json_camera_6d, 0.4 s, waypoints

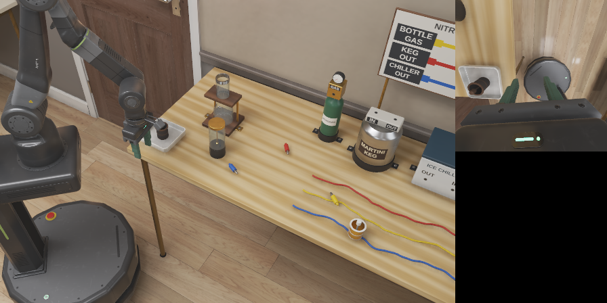R -276 -10 1488, 0 69 72, -42 66 -63, 53. Base. Camera 1184, -1 -70 -72
{"arm": {"position": [-0.276, -0.010, 1.488], "rotation": [0.909, 0.298, -0.291, -0.417, 0.655, -0.630], "gripper": 0.053}, "base": [0.000, 0.000, 0.000]}

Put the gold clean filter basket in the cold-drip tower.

{"arm": {"position": [-0.277, -0.012, 1.489], "rotation": [0.909, 0.296, -0.293, -0.417, 0.653, -0.632], "gripper": 0.053}, "base": [-0.004, -0.020, 0.000]}
